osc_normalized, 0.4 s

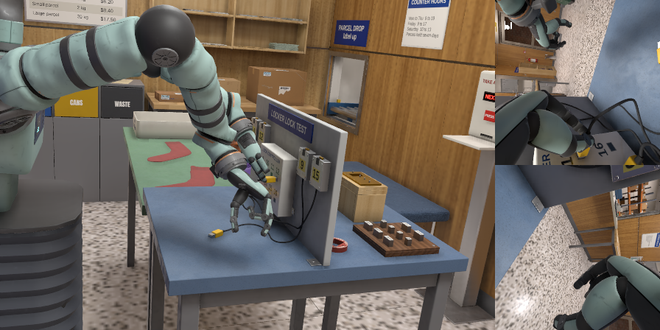R 491 -309 974, -22 -48 -85, 90 -43 0, 27, tips 13 12 104, 13 67 105, 5 36 62. L 600 -56 998, 53 -1 -85, 0 100 0, 0, tips 15 -30 105, 14 -45 106, 6 -37 62. Base. Camera 209 -1124 1338, 30 92 -27, 95 -29 8

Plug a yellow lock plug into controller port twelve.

[0.001, 0.000, -0.002, 0.000, 0.000, 0.000, 0.33, 0.000, 0.000, 0.000, 0.000, 0.000, 0.000, 0.000, 0.000, 0.000, 0.060, 0.016, -0.009, 0.000, 0.000, 0.000, 1.00, 0.007, -0.067, -0.028, 0.010, 0.068, -0.034, 0.000, -0.001, -0.027, -0.002, 0.000, 0.000]
